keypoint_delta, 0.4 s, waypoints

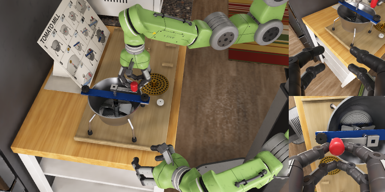R -28 782 739, -1 100 1, -98 -1 19, 18, tips 18 -17 146, 18 17 146, -18 5 142, -18 -5 141. L 12 781 437, -51 58 64, 78 0 62, 44, tips 18 30 146, 18 -30 146, -18 -30 146, -18 30 146. Base. Camera 1003, 0 76 65, 100 0 0

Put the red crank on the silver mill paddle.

R501502501485501503515501498t500525488i500463480m500478487r500522487 L500500500503500503496500497t500501500i500500501m500500501r500500501 B500500500
